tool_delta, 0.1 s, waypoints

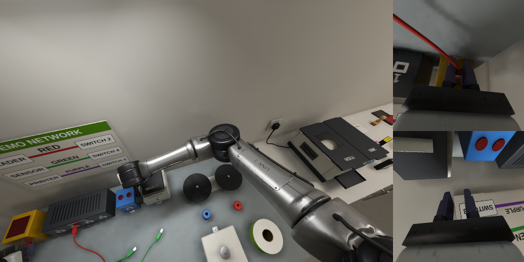R -276 605 267, -35 86 38, -80 -7 -59, 25. L -685 757 11, -16 86 48, -95 0 -32, 15. Base. Head -36 50. Camera 798, 0 76 65, 100 0 0

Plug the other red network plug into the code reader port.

R500500500 L500499500501499500510 B500500500
